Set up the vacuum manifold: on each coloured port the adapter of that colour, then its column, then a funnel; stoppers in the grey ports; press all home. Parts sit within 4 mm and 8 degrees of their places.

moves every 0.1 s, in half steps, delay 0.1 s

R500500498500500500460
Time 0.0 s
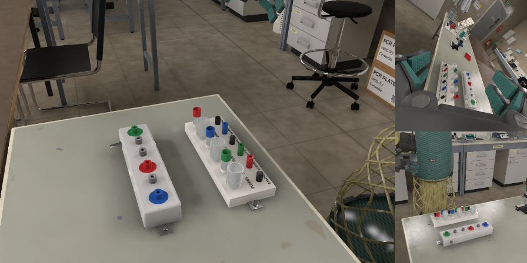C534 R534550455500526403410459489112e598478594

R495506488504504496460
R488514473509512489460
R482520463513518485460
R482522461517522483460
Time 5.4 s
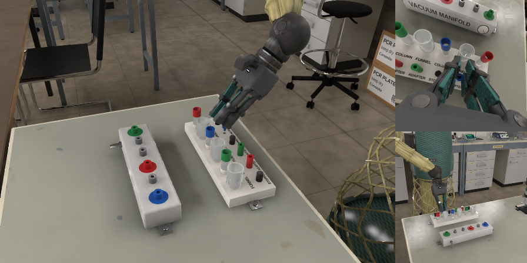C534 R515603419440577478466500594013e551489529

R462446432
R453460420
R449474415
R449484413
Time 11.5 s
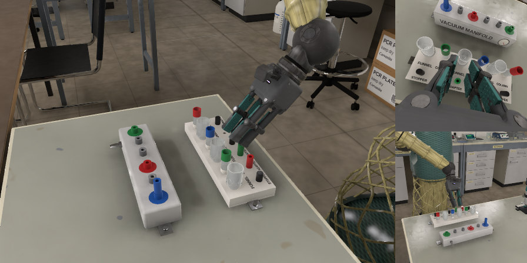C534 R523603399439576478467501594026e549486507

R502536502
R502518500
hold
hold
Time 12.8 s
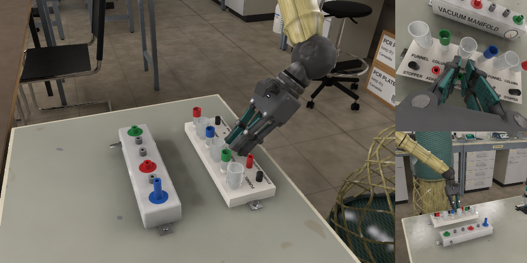C534 R523609400439577478467500594013e546492506

R488446503
R466430508
R441434513
R417448519
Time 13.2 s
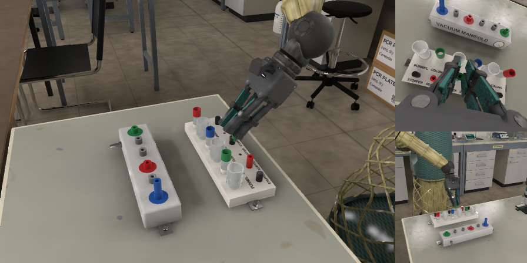C534 R518597401439576478467500594013e550485510

R403464521
R397476524
R397486524
R395494524
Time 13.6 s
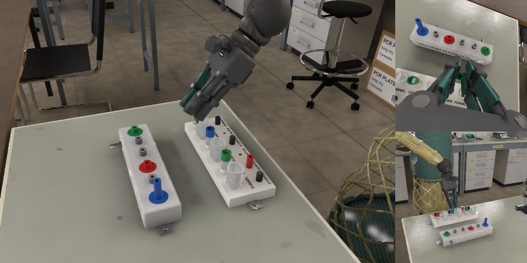C534 R496589406440577478467501594013e552481517

R395502524
R399510524
R409514521
R423518518
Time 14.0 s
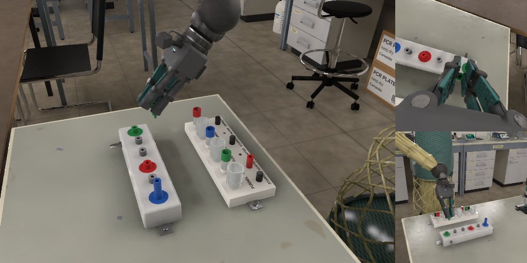C534 R473590411440577478467501594013e550486519

R447524511
R474528505
R494524500
R500510500
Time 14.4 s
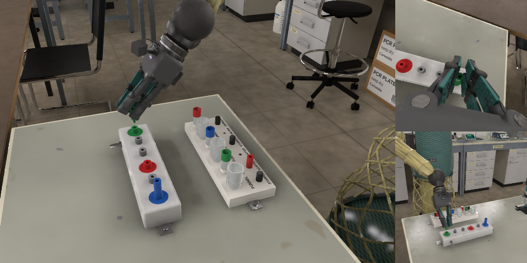C534 R463595414439577478467501594013e547492518

hold
hold
R500500498
R500502498
R500508498
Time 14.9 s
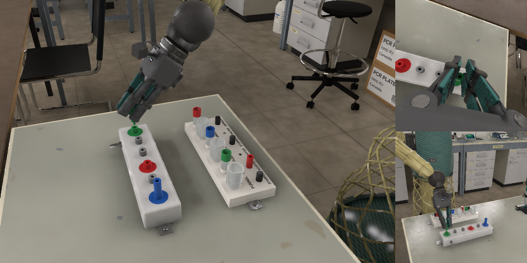C534 R463596413439576478467501594013e547493518

R500512498
R500514498
R500518498
R500524498500500500500
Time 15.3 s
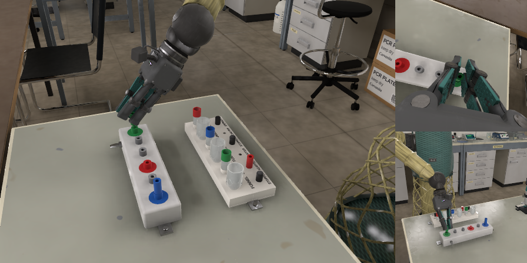C534 R463598413439577479467500594013e546494517

R498526498
hold
R498522498
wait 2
R496528496
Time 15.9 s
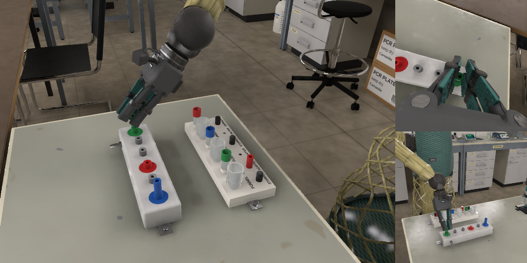C534 R463599413439576479467500594013e546495517

R496536496
R494542496
R494548496
R494548496
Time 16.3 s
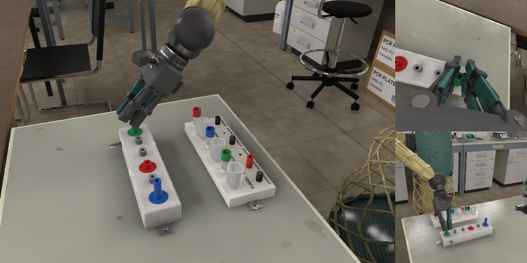C534 R463600413439576479467500594013e546496517

R494538496
R496526496
R498512496
R500504498
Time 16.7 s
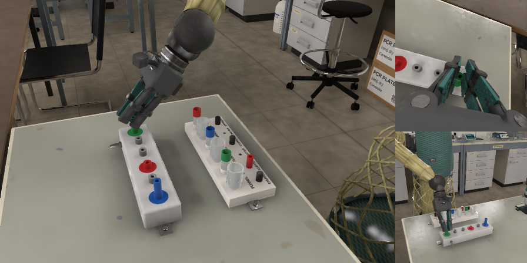C534 R463601413439576479467500594013e546496517

R500498498
R500496496
hold
hold
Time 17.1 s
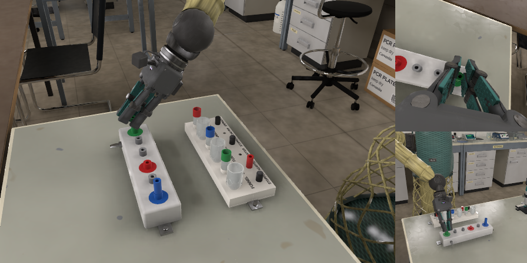C534 R463601413439577479467500594013e546496517

R500498496498500500513
R500500498
R500500498500500500500
R502498500
R512482503
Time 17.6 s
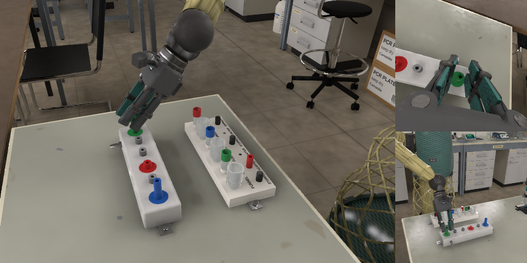C534 R463601413439577479467500594026e546496517

R526468507
R548462503
R570466492e519458509
R583478475
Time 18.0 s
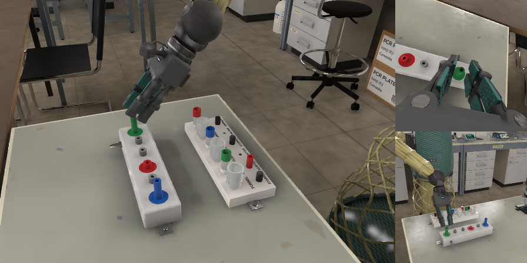C534 R469595414439576479467500594026e548491520

R592492463500500500500
R594502459
R594506457
R594506455500500500500
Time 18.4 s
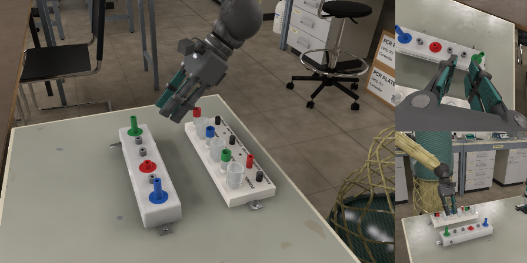C534 R489592407439576478467500594026e550485518

R592510455500500502500
R592514455
R590518457
R586526457
